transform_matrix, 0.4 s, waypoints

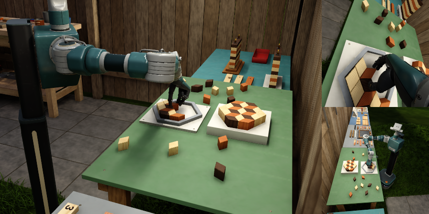R 520 -68 55, -23 -10 -97, 88 41 -25, 44, tips 15 17 124, 24 77 126, 6 77 125, -10 40 66, -21 39 59. Base. Camera -19 -1319 650, 32 85 -41, 94 -35 1
matrix: -0.424 0.877 -0.225 0.520 0.906 0.412 -0.100 -0.068 0.005 -0.246 -0.969 0.055; gripper: 0.044; thumb: 0.015 0.017 0.124; index: 0.024 0.077 0.126; middle: 0.006 0.077 0.125; ring: -0.010 0.040 0.066; little: -0.021 0.039 0.059
base: 0.000 0.000 0.000

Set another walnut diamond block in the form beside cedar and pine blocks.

matrix: -0.425 0.876 -0.226 0.527 0.905 0.413 -0.100 -0.065 0.006 -0.247 -0.969 0.075; thumb: 0.015 0.018 0.124; middle: 0.006 0.076 0.125; ring: -0.010 0.040 0.065; little: -0.021 0.040 0.059
